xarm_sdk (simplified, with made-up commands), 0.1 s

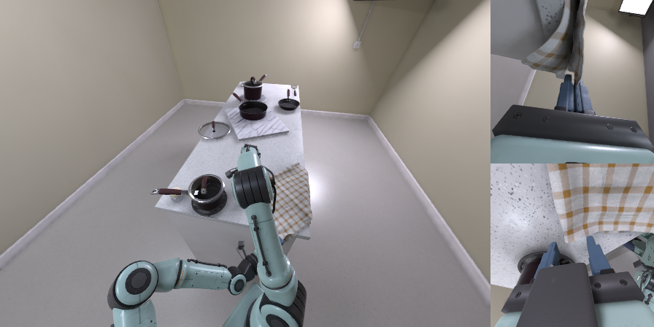R 350 -418 963, 2 21 -98, -99 11 0, 50. L 80 -348 925, -19 -98 -11, -2 -11 99, 5. Camera 10 -61 1623, 48 -54 -69, -75 -67 0
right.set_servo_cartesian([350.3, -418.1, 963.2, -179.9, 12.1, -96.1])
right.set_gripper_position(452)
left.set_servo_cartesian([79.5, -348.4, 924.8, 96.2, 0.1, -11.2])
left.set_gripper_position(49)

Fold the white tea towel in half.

right.set_servo_cartesian([350.9, -419.6, 956.7, -180.0, 12.1, -96.3])
left.set_gripper_position(1)
